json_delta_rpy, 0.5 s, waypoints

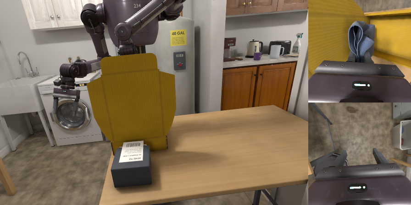R 343 -386 127, 28 -23 -93, -9 -97 22, 81. L 496 -35 223, 58 0 -82, -81 13 -57, 20. Base. Camera 1169 -1 436, -93 7 -35, 10 99 -8

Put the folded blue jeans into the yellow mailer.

{"right": {"position": {"x": 0.1, "y": -0.1, "z": -0.2}}, "left": {"position": {"x": 17.2, "y": 0.3, "z": -40.6}, "rotation": {"roll": 0.2, "pitch": -0.3, "yaw": -0.4}, "grip": 0.10}, "base": {"forward": 0.0, "left": -0.1, "turn_left": 0.0}}
